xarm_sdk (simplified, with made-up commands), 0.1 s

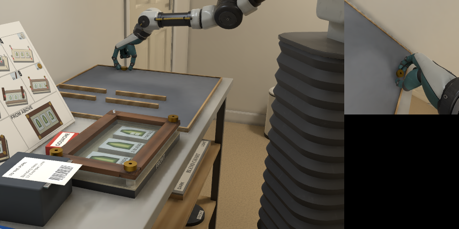R 525 -636 22, 0 0 -100, 87 -49 0, 31, tips 15 25 124, 24 72 125, 6 72 125, -10 40 64, -21 40 58. Base. Camera 717 977 434, -22 -91 -35, -97 22 3
arm.set_servo_cartesian([524.8, -636.3, 22.3, 179.8, -0.3, 60.9])
arm.set_gripper_position(278)
arm.move_thumb(14.9, 25.5, 123.8)
arm.move_index(23.8, 72.3, 125.1)
arm.move_middle(6.1, 71.5, 125.0)
arm.move_ring(-9.6, 40.1, 64.1)
arm.move_little(-21.1, 39.6, 57.6)
base.move(0.0, 0.0, 0.0)

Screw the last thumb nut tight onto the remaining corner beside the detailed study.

arm.set_servo_cartesian([524.5, -636.2, 20.6, 180.0, -0.3, 60.9])
arm.set_gripper_position(265)
arm.move_thumb(14.9, 28.4, 123.8)
arm.move_index(23.8, 68.3, 125.1)
arm.move_middle(6.1, 67.5, 125.0)
arm.move_ring(-9.6, 40.1, 66.1)
arm.move_little(-21.1, 38.6, 59.6)
base.move(-0.1, 0.1, 0.0)
